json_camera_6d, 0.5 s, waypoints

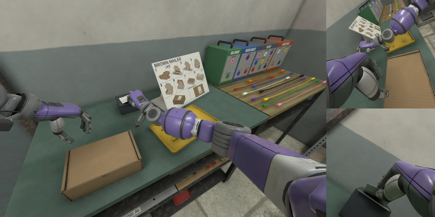R -180 -43 690, -53 6 85, -35 -92 -15, 0, tips 15 42 124, 21 53 126, 4 54 124, -12 48 120. L -271 83 408, 0 80 60, -59 48 -65, 34, tips 15 -23 125, 21 -72 125, 4 -71 125, -12 -72 122. Base. Head -26 37. Camera 479, 0 -80 -60
{"right": {"position": [-0.180, -0.043, 0.690], "rotation": [-0.775, 0.376, -0.508, -0.351, -0.924, -0.150], "gripper": 0.000, "thumb": [0.015, 0.042, 0.124], "index": [0.021, 0.053, 0.126], "middle": [0.004, 0.054, 0.124], "ring": [-0.012, 0.048, 0.120]}, "left": {"position": [-0.271, 0.083, 0.408], "rotation": [0.809, 0.349, -0.474, -0.588, 0.483, -0.648], "gripper": 0.034, "thumb": [0.015, -0.023, 0.125], "index": [0.021, -0.072, 0.125], "middle": [0.004, -0.071, 0.125], "ring": [-0.012, -0.072, 0.122]}, "base": [0.000, 0.000, 0.000], "head": [-0.455, 0.638]}

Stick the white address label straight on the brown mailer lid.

{"right": {"position": [-0.166, -0.099, 0.626], "rotation": [-0.775, 0.376, -0.508, -0.204, -0.910, -0.362], "gripper": 0.000, "thumb": [0.016, 0.052, 0.121], "index": [0.020, 0.043, 0.122], "middle": [0.004, 0.052, 0.124], "ring": [-0.012, 0.048, 0.121]}, "left": {"position": [-0.271, 0.083, 0.407], "rotation": [0.809, 0.349, -0.473, -0.588, 0.484, -0.648], "gripper": 0.034, "thumb": [0.015, -0.022, 0.125], "index": [0.021, -0.072, 0.125], "middle": [0.004, -0.071, 0.125], "ring": [-0.012, -0.072, 0.122]}, "base": [0.000, 0.000, 0.000], "head": [-0.454, 0.638]}
